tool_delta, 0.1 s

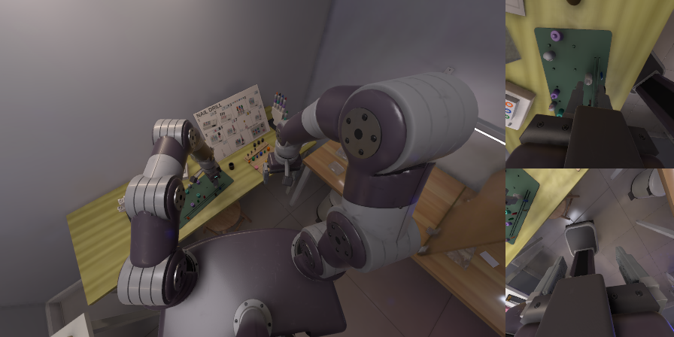R 96 559 321, 0 100 0, 99 0 14, 94. L -197 816 447, -1 100 0, 62 0 -78, 25. Base. Camera 1674, 0 84 54, 100 0 0

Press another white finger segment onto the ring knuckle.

R500500500500500500500 L500500507500501500500 B500500500
